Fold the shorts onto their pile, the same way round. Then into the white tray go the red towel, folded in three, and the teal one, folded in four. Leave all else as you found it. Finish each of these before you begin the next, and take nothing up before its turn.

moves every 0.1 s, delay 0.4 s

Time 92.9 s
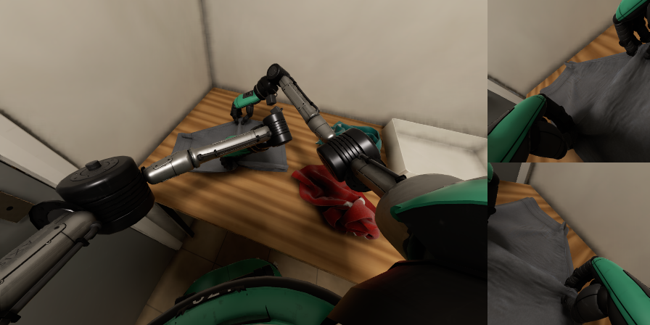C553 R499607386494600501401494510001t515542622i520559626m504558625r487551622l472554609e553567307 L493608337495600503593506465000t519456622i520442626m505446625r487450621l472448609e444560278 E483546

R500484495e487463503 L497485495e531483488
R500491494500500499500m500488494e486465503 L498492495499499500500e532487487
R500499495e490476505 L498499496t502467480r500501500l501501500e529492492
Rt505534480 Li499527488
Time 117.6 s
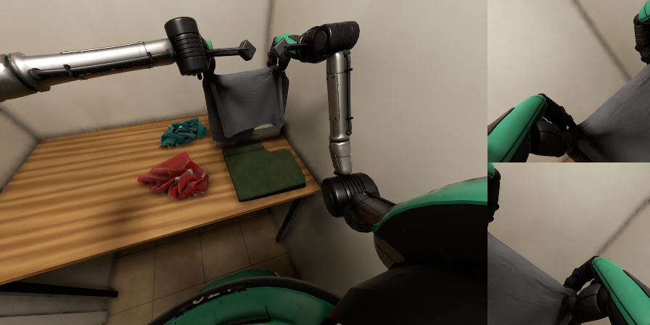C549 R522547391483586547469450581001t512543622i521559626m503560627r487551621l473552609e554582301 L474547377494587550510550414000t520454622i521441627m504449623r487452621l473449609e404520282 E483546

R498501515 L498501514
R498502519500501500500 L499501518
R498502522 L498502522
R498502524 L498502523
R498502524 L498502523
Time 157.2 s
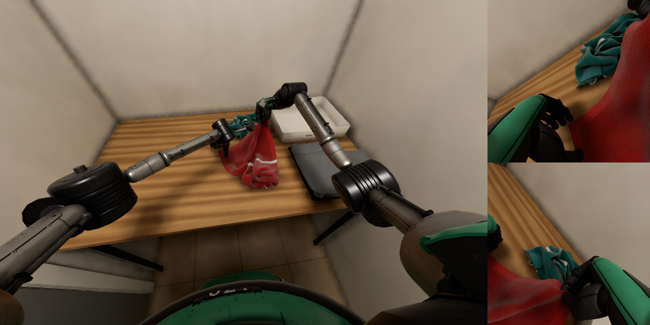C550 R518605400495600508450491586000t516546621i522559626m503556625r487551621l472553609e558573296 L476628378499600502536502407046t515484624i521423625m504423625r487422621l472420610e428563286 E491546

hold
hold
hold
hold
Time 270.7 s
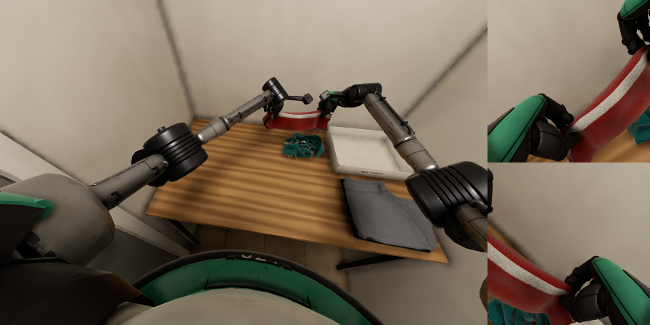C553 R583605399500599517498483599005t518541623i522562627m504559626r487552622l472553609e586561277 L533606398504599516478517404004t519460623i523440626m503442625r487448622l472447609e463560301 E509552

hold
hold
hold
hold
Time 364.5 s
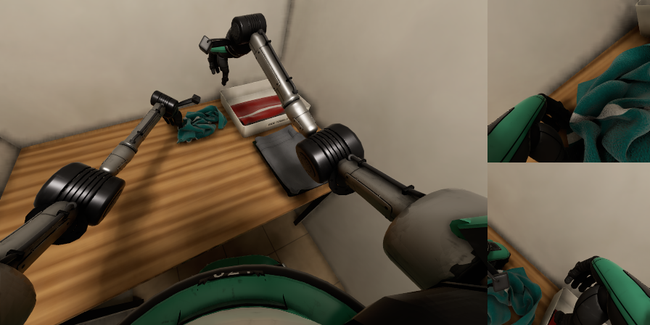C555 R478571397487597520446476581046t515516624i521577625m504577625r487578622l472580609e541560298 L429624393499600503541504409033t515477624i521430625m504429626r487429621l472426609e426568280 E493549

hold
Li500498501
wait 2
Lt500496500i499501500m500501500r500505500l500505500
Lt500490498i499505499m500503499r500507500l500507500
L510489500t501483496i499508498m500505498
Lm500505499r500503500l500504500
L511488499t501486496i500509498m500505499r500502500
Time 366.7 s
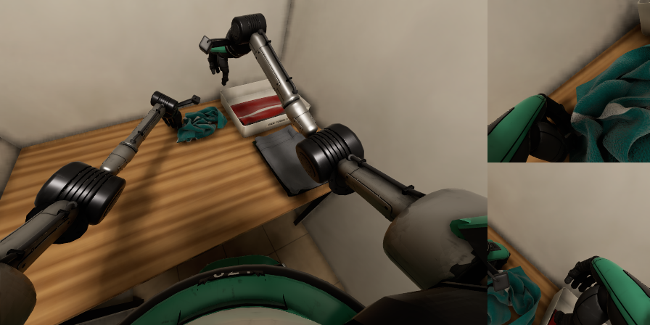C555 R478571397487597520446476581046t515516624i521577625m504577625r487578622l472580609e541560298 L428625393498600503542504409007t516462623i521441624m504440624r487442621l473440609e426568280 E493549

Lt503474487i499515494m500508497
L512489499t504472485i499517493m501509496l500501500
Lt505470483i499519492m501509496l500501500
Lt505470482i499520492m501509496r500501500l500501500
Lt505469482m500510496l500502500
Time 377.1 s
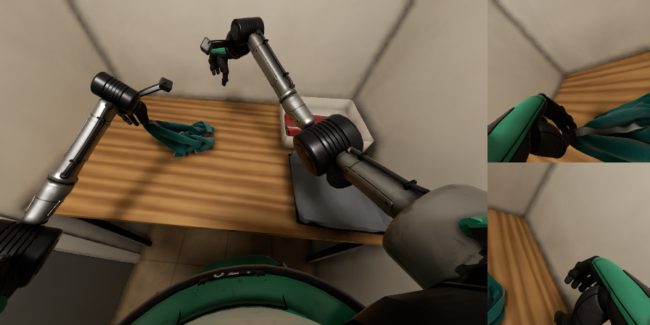C554 R478571403487597520446476581046t515516624i521577625m504577625r487578622l472580609e538556306 L418586361489598516555519419000t515455622i521442626m505445625r487450621l472448609e400576263 E493549

L504463501505500503500
L504463500505501503500
L503463500505501503500
L503463500505501503500
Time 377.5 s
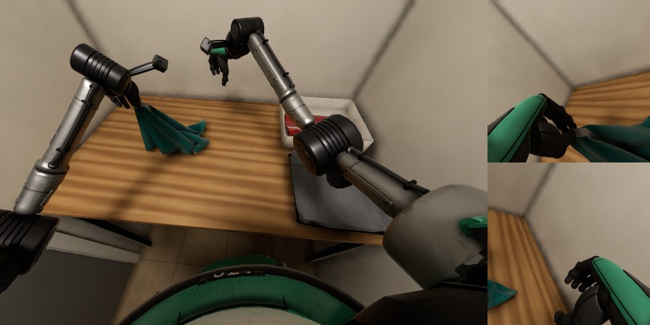C554 R478571403487597520446476581046t515516624i521577625m504577625r487578622l472580609e538556306 L419570362484596524552529420000t515455622i521442626m505445625r487450621l472448609e399572267 E493549

L503463500505501503500
L503463499504501504500
L504463499505502503500
L504463500505502503500
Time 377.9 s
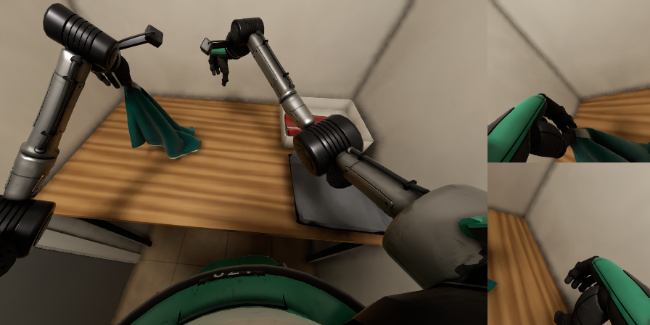C553 R478571403487597520446476581046t515516624i521577625m504577625r487578622l472580609e538556306 L420554363480593531550537422000t515454622i521442626m505445625r487450621l472448609e400567272 E493549

L504464500505501503500
L503467499504501502500e501483510
L503471499504501502500e500485508
L502478499m500512494e501489506
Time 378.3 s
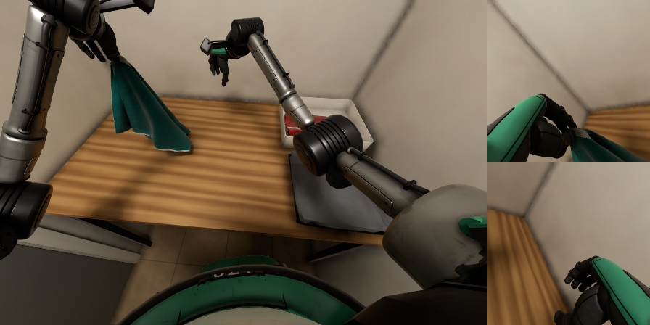C553 R478571403487597520446476581046t515516624i521577625m504577625r487578622l472580609e538556306 L422538363477589538547545424000t515454622i521442626m505445625r487450621l472448609e401562277 E493549

L502485500502501501500
L501492500
hold
hold
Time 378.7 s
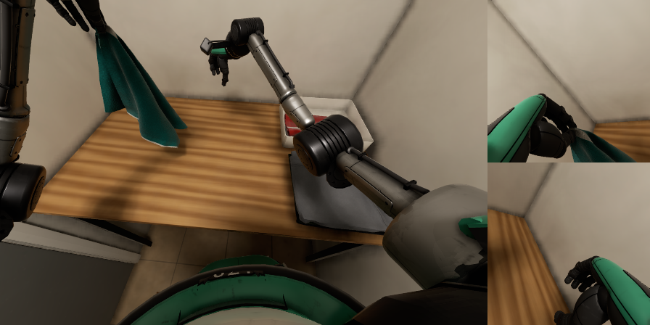C554 R478571403487597520446476581046t515516624i521577625m504577625r487578622l472580609e538556306 L423524363474586544544551426000t515454622i521442626m505445625r487450621l472448609e402555282 E493549

hold
hold
hold
L500499500
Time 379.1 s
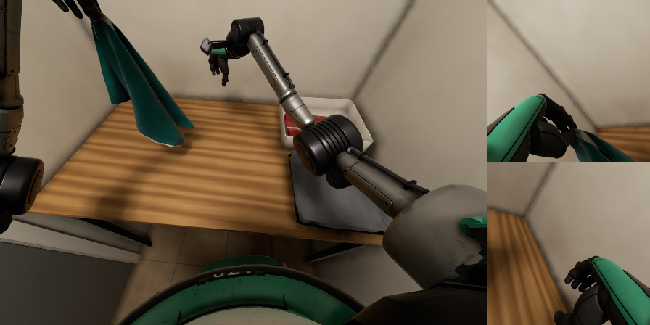C553 R478571403487597520446476581046t515516624i521577625m504577625r487578622l472580609e538556306 L423520363474585546542553426000t515454622i521442626m505445625r487450621l472448609e402553283 E493549

hold
hold
hold
L501499499
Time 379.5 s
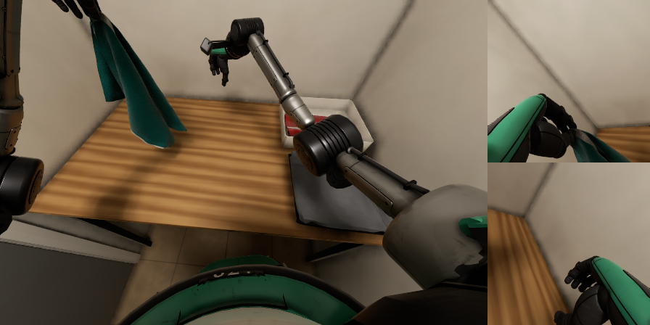C553 R478571403487597520446476581046t515516624i521577625m504577625r487578622l472580609e538556306 L423520363474585546542553426000t515454622i521442626m505445625r487450621l472448609e402553283 E493549

hold
hold
hold
hold
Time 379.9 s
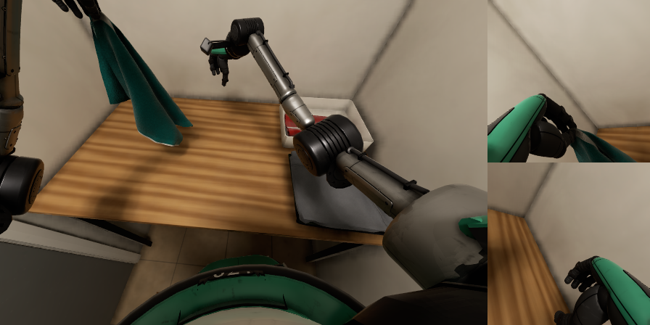C553 R478571403487597520446476581046t515516624i521577625m504577625r487578622l472580609e538556306 L423520363474585546542553426000t515454622i521442626m505445625r487450621l472448609e402553283 E493549

hold
hold
hold
hold
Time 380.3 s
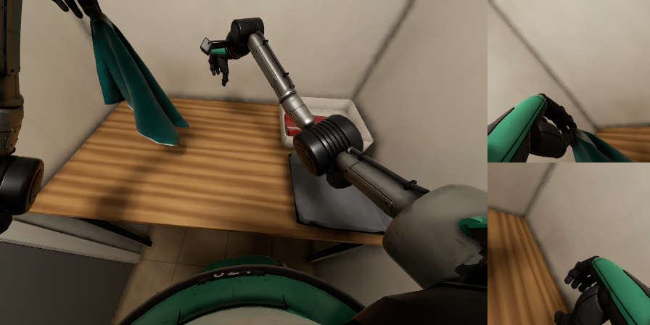C553 R478571403487597520446476581046t515516624i521577625m504577625r487578622l472580609e538556306 L423520363474585546542553426000t515454622i521442626m505445625r487450621l472448609e402553283 E493549

hold
hold
hold
hold
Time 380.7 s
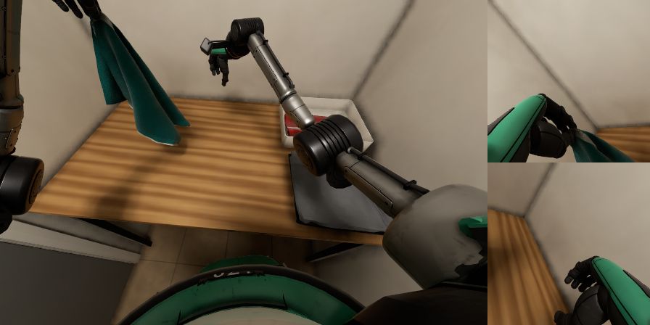C553 R478571403487597520446476581046t515516624i521577625m504577625r487578622l472580609e538556306 L423520363474585546542553426000t515454622i521442626m505445625r487450621l472448609e402553283 E493549

L500499500
hold
hold
hold
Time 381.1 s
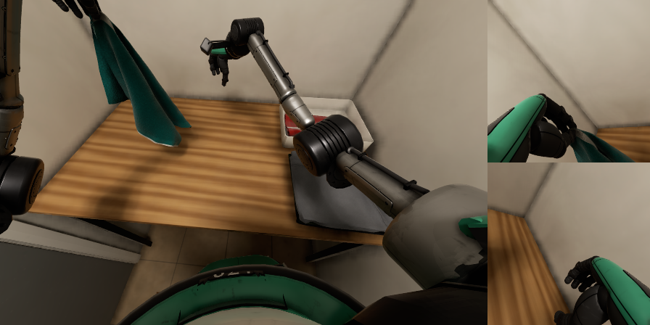C553 R478571403487597520446476581046t515516624i521577625m504577625r487578622l472580609e538556306 L423520363474585546542553426000t515454622i521442626m505445625r487450621l472448609e402553283 E493549

hold
hold
hold
hold
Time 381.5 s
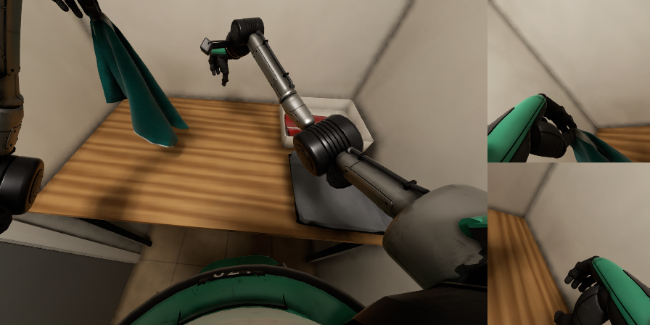C553 R478571403487597520446476581046t515516624i521577625m504577625r487578622l472580609e538556306 L423520363474585546542553426000t515454622i521442626m505445625r487450621l472448609e402553283 E493549

hold
hold
hold
hold
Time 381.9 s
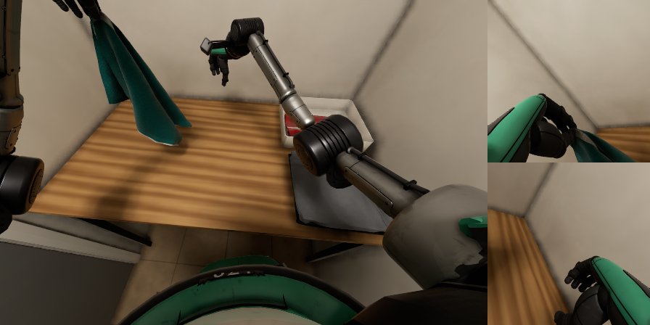C553 R478571403487597520446476581046t515516624i521577625m504577625r487578622l472580609e538556306 L423520363474585546542553426000t515454622i521442626m505445625r487450621l472448609e402553283 E493549

hold
hold
hold
hold
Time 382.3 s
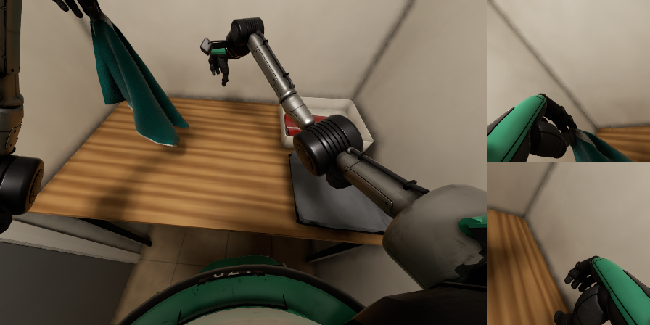C553 R478571403487597520446476581046t515516624i521577625m504577625r487578622l472580609e538556306 L423520363474585546542553426000t515454622i521441626m505445625r487450621l472448609e402553283 E493549

hold
hold
hold
hold
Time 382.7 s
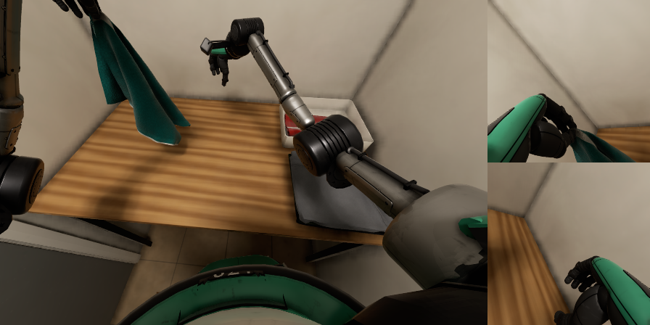C553 R478571403487597520446476581046t515516624i521577625m504577625r487578622l472580609e538556306 L423520363474585546542553426000t515454622i521442626m505445625r487450621l472448609e402553283 E493549

hold
hold
hold
hold
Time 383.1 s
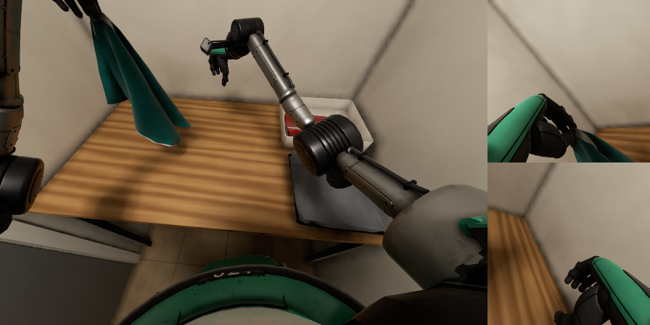C553 R478571403487597520446476581046t515516624i521577625m504577625r487578622l472580609e538556306 L423520363474585546542553426000t515454622i521442626m505445625r487450621l472448609e402553283 E493549

hold
hold
hold
hold
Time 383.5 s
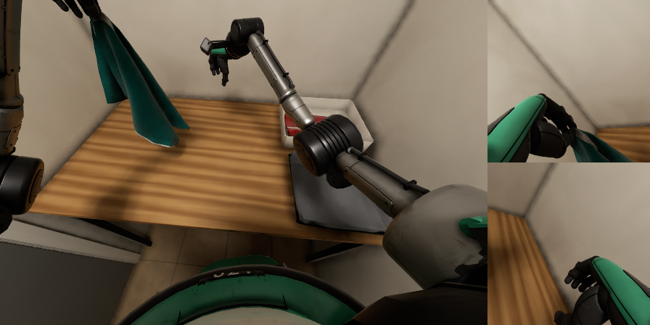C553 R478571403487597520446476581046t515516624i521577625m504577625r487578622l472580609e538556306 L423520363474585546542553426000t515454622i521442626m505445625r487450621l472448609e402553283 E493549

hold
hold
hold
hold
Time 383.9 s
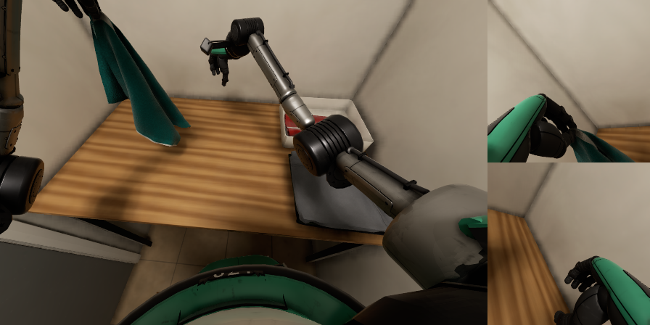C553 R478571403487597520446476581046t515516624i521577625m504577625r487578622l472580609e538556306 L423520363474585546542553426000t515454622i521442626m505445625r487450621l472448609e402553283 E493549

hold
hold
hold
hold
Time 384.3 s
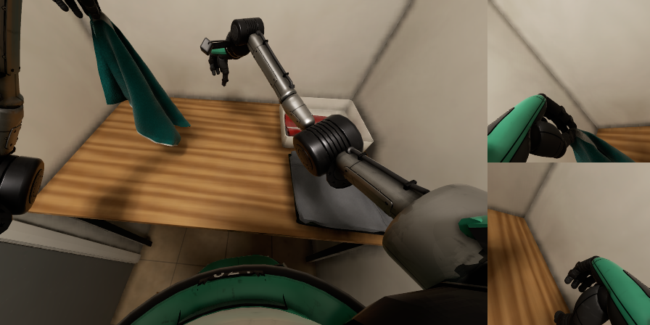C553 R478571403487597520446476581046t515516624i521577625m504577625r487578622l472580609e538556306 L423520363474585546542553426000t515454622i521442626m505445625r487450621l472448609e402553283 E493549

R506499497 L504499502500499500500
R512500495500501500500i500499500e514509499 L509499505
R520501492e526511500 L516500508500499500500
R525502489500502500500t501500500i500501500r500499500l500499500e535512499 L521501511500499500500
R530502486500502501500t501505500i500498500m500499500e541511497 L525500513500498501500
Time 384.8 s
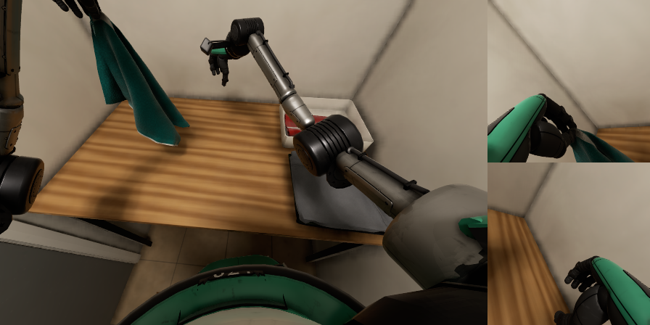C553 R478571403487597520446476581046t515516624i521577625m504577625r487578622l472580609e538556306 L423520363474585546542553426000t515454622i521442626m505445625r487450621l472448609e402553283 E493549

R533503484499502501500t500501500i500499500l500499500e540512493 L527500514
R534503484499502500500t500505500i500497500r500499500l500499500 L529500514501499500500
R533505484500502500500t500499500i500499500m500499500l500499500 L529502514501499500500
R532505486500502500500 L529502514500498500500
